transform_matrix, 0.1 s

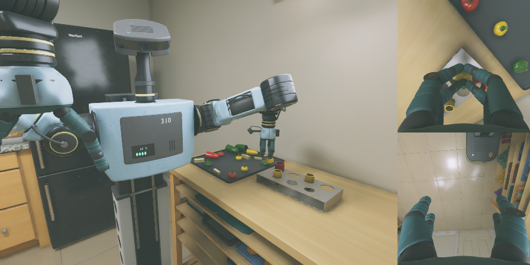R 382 -250 1219, 0 0 -100, 0 100 0, 112, tips 19 -66 131, 19 66 131, -19 66 131, -19 -66 131. L 111 539 1000, -1 0 -100, -73 68 1, 0, tips 19 6 130, 19 -7 130, -19 -10 131, -19 10 131. Base. Camera 717 -216 1330, -82 52 -23, 54 84 -1
right matrix: -1.000 0.000 -0.001 0.382 0.000 1.000 0.000 -0.250 0.001 0.000 -1.000 1.219; gripper: 0.112; thumb: 0.019 -0.066 0.131; index: 0.019 0.066 0.131; middle: -0.019 0.066 0.131; ring: -0.019 -0.066 0.131
left matrix: -0.680 -0.733 -0.012 0.111 -0.733 0.680 -0.001 0.539 0.009 0.008 -1.000 1.000; gripper: 0.000; thumb: 0.019 0.006 0.130; index: 0.019 -0.007 0.130; middle: -0.019 -0.010 0.131; ring: -0.019 0.010 0.131
base: 0.000 0.000 0.000

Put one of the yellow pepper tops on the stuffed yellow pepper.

right matrix: -1.000 0.000 -0.002 0.382 0.000 1.000 0.001 -0.250 0.002 0.001 -1.000 1.219
left matrix: -0.634 -0.773 -0.004 0.150 -0.773 0.634 -0.004 0.541 0.006 0.001 -1.000 0.998; thumb: 0.019 0.005 0.130; index: 0.019 -0.004 0.129; middle: -0.019 -0.005 0.129; ring: -0.019 0.004 0.129
